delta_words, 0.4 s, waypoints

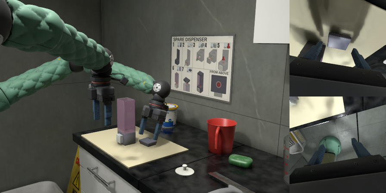R -150 276 973, 0 100 0, 56 0 -83, 78. L 15 413 1207, -27 94 -22, 64 0 -77, 86. Base. Camera 465, 0 20 98, 100 0 0

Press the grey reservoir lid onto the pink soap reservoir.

R right 1 L down 23 ccw 1 B500500500
